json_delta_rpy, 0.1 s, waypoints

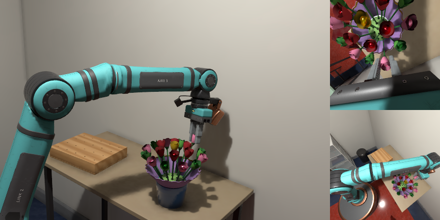R 626 -440 222, -20 -1 -98, 61 78 -14, 25. Base. Camera -539 -761 735, 88 34 -32, 38 -93 6

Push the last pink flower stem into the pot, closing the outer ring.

{"arm": {"position": {"x": -1.2, "y": 0.3, "z": -3.2}, "grip": 0.21}, "base": {"forward": -0.2, "left": -0.8, "turn_left": 0.0}}
